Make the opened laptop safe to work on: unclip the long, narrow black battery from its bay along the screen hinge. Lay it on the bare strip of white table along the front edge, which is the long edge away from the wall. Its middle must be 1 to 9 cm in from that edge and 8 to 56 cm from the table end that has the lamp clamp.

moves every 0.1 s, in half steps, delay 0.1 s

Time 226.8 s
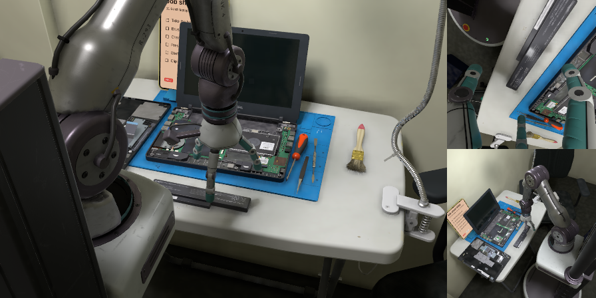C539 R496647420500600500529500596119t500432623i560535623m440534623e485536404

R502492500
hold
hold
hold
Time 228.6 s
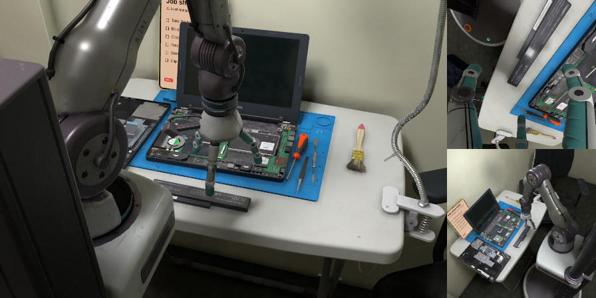C539 R497646420500600500529500596119t500431623i560535623m440534623e485535404

done
